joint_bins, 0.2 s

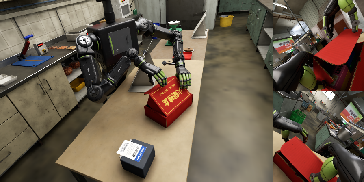R joints 47 19 -64 129 11 -96 57, 414 16 964, 23 8 -97, 92 32 25, 68, tips 15 5 124, 21 88 126, 4 88 125, -12 89 121, -28 91 109. L joints 28 62 -58 115 8 -10 56, 468 146 892, 39 -43 -81, -68 46 -57, 57, tips 15 -11 124, 21 -83 125, 4 -83 125, -12 -84 122, -28 -86 109. Torso joints 438. Base. Camera 990 -510 1455, -70 44 -56, 61 78 -14

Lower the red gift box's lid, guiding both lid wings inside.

127 126 130 118 137 130 125 183 128 128 128 128 128 128 128 128 128 128 128 128 128 128 128 128 128 128 128 128 128 128 137 128 128 128 128 126 128 128 137 128 128 138 128 128 138 128 128 128 128 128
